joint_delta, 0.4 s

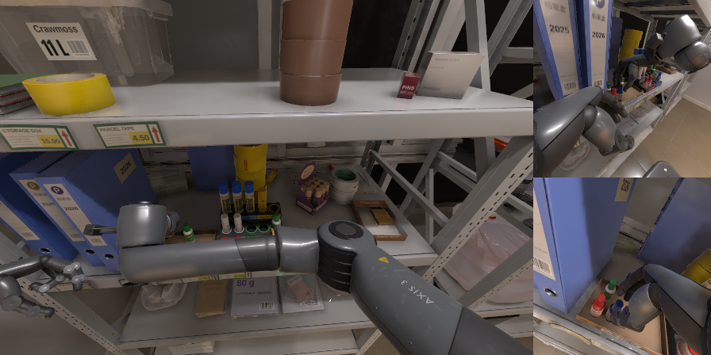R joints 77 -3 -76 83 34 -80 102, 465 313 1079, -3 26 -96, 100 10 0, 31, tips 17 23 124, 26 71 125, 6 70 125, -13 40 66. L joints -35 49 49 116 119 -91 -7, 305 427 1104, -21 -67 -71, -95 31 0, 35, tips 17 -21 124, 26 -72 125, 6 -73 125, -13 -40 66. Torso joints 763. Base. Camera 138 5 1534, 81 4 -58, 5 -100 0

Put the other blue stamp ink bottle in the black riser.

R502503493500503506506498t500502500i500498500m500499500r500501500 L500500500500500500500499t500500500i500500500r500499499 B500500500
